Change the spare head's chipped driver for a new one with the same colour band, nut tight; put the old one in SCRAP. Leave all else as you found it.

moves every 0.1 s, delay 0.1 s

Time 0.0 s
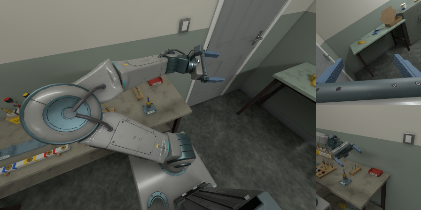C553 R569568350598515509503538408110e459543275

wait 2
R500503501
R499507503500501502500
R499512506501501503500e506495505
R499517508501501504500e509493507
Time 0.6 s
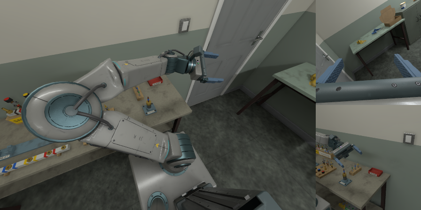C553 R569571352598517508501539408110e460542277

R498522508502501505500e510491509
R495526510502502506500e512490511
R493530510502503508500e515489512
R492533511503503509500e518488513
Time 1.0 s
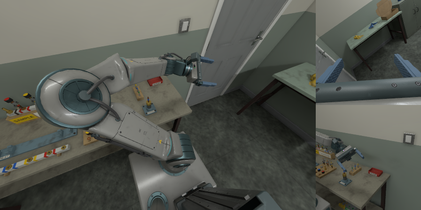C553 R567580355597524507496541409110e463539280

R489536510503503510500e521486513
R486539509503504511500e524485514
R482540508504505512500e527485514
R478540506505505513500e529485512
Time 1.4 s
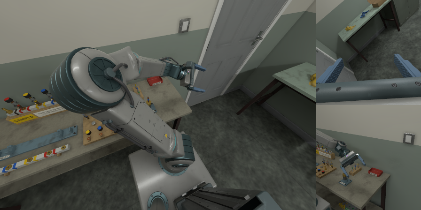C553 R561597359592539502483544412110e474533287

R473538504505506513500e532485510
R468535502506506514500e534485509
R464532500506507515500e537485506
R461526497506507515500e538486504
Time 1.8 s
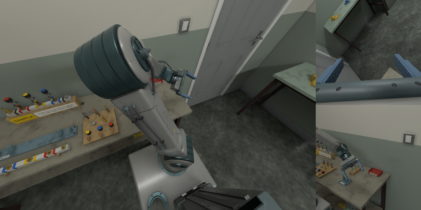C553 R548612360583556499467547418110e487527291

R457520494506508515500e540487501
R452513492506506515500e539488497
R447506490505503514500e538490493
R442500487504499514500e535491490
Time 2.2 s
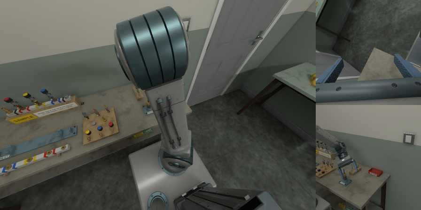C553 R528618357569572498451545426110e502522290

R441497484505499514500e533493488
R448499481509506518500e533494488
R462503483513518522500e533496487
R475506489514527523500e529497487
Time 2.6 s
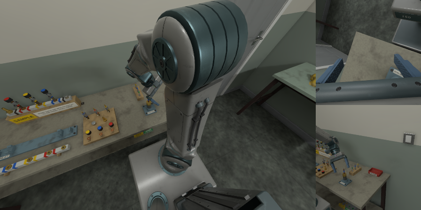C553 R508617351553585504438541433110e513520286

R482505495514531523500e523499486
R483502497513532522500e520499484
R485498498513532520500e518500482
R485495500511531519500e515501481
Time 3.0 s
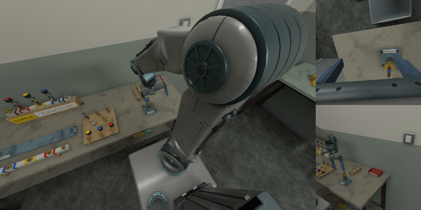C553 R499618349522597506404523482110e525519278

R485492502510530518500e512501480
R487491503509529516500e509501480
R489491503508527515500e507501480
R490490503507524514500e505502481
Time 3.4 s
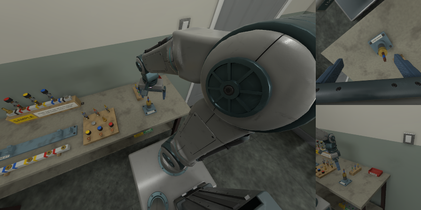C553 R494614350502599515403499525110e529520270

R491489503507522513500e503502481
R492490503506520511500e501502483
R494492503504518510500e499502486
R495493504503515508500e499502488
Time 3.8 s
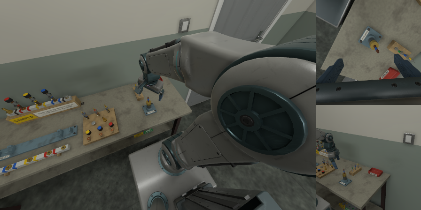C553 R490610351491597524417480551110e530521263

R496494503503512507500e499501490
R497495502503509505500e499501492
R499496502502506504500e499501494
R499498501501503502500
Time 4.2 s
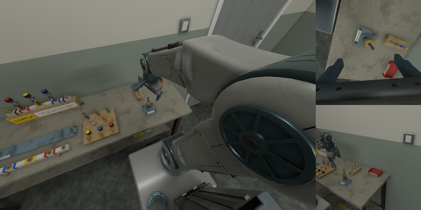C553 R489608352487595529426471561110e529521260

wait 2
R500500500500500500500
hold
R500501501499502500460
R498510508496510502460
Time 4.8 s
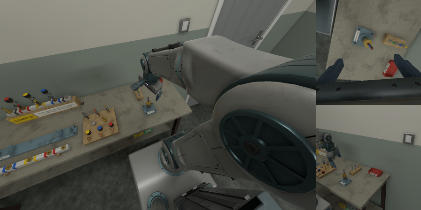C553 R489608352487595530427471562110e529521259

R495520516492521503461
R493528521488532503500
R493531521486539503500
R494532517486542503500
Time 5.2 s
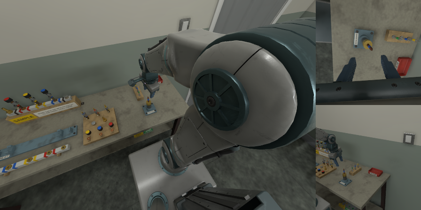C553 R487615357491597523449476582054e523519271

R496533513487543501500
R497534508488543499500
R498535504490542498500
R499533502494537498500
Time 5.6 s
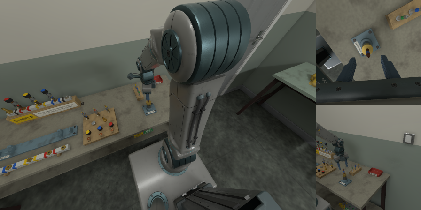C553 R485631363498600505515496599054e514522297

R501529500497531499500
R501526499499525500500
R501524499500520500500
R500518500500512500500
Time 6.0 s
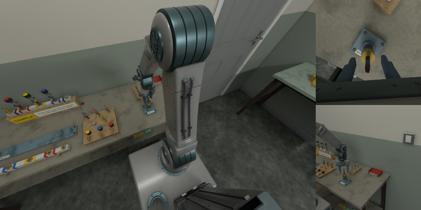C553 R485643364500600500554500584054e510525306

R500510500500505500500
hold
R500501500
R500500500500500500500
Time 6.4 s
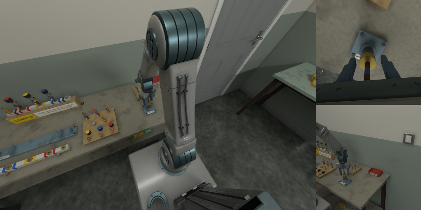C553 R485647364500600500561500579054e509525308

hold
R500500500500500500460
R499500500500500500460
R499501499500500500460
R499501501500500500490
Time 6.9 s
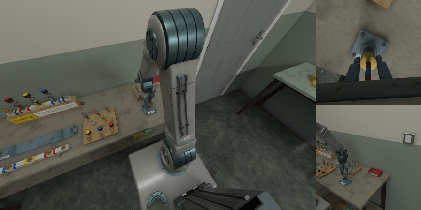C553 R485647364500600500561500579033e509525308

R499501501500497500490
R499501500500478500490
R499501500500454501500
R499501500500441501500
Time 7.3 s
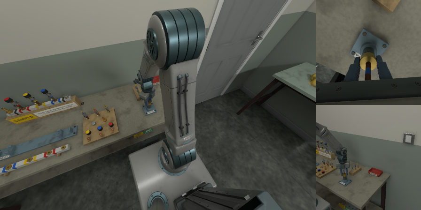C553 R485647364500600500533500594033e510525308

R499501500500437501500
R499501500499437501500
R499501500499437501500
R499501500499437501500
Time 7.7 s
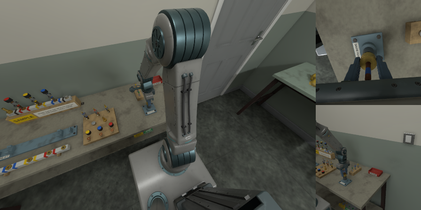C553 R485647364500600501448500585033e512525309

R499501500499437501500
R499501500499437501500
R499501500499436501500
R499501500499436501500e513502508
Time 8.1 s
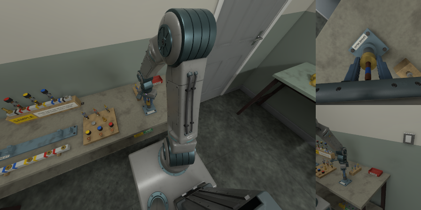C553 R485647364500600500401500512033e516526311

R499501500499437501500
R499501500499437502500
R499501499499437502500
R499501499499437502500
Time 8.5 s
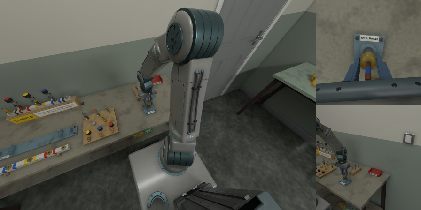C553 R485647364501600500429501430033e521527313

R499501499499437502500
R499501499499437501500
R499501499499437501500e519506511
R499501499499437501500
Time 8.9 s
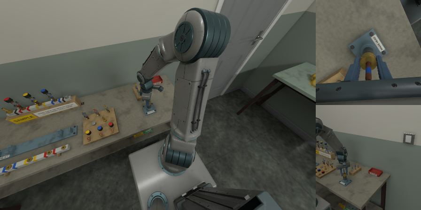C553 R485647364500600501511501401033e526528316

R499501499498437501500
R499501499498437501500
R499501499498437501500
R499501499499437501500
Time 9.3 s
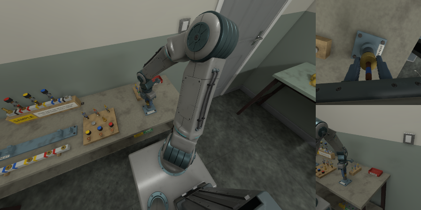C553 R485647364500600501578500437033e532530319

R499501499499437501500
R498502499499437501500e530519520
R498502499499437502500
R498502499499437502500
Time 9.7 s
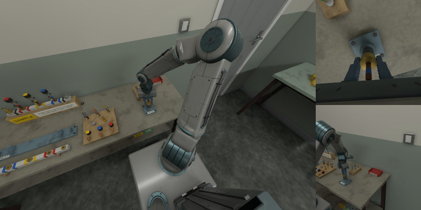C553 R485647364501600501594499533033e545537327

R498502499499440502500
R498502499499459502500
hold
R498502499499496501500
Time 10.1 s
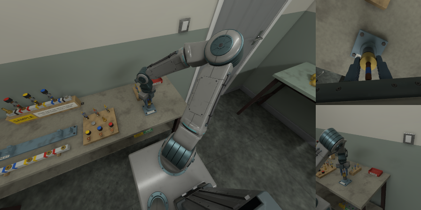C553 R485647364500600501561499579033e552543332

hold
hold
R500500500500500500500
hold
hold
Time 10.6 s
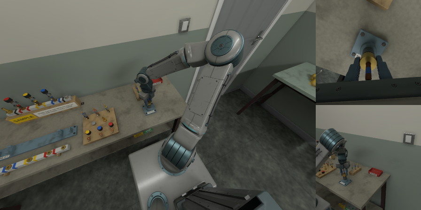C553 R485646364501600501560499580033e553543332

hold
R499500500500500500510
R499500500500500500509
R500500500500501500500
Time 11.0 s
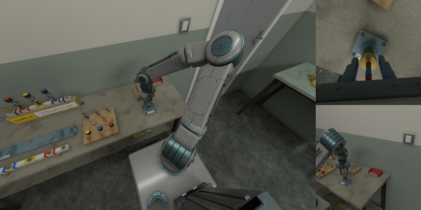C553 R485647364500600501560499580042e553544332

R500501499499518500500
R499501499499541500500
R498501500500556500500
R499500500500560499500
